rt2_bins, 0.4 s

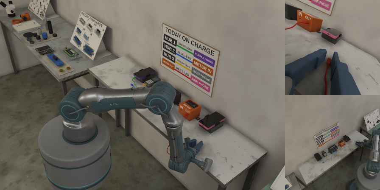R 622 -176 872, 81 52 -27, 56 -82 10, 19. Base. Camera -99 -1096 2024, 31 74 -59, 93 -38 1

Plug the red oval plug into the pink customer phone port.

0 128 128 126 128 128 128 224 128 128 128
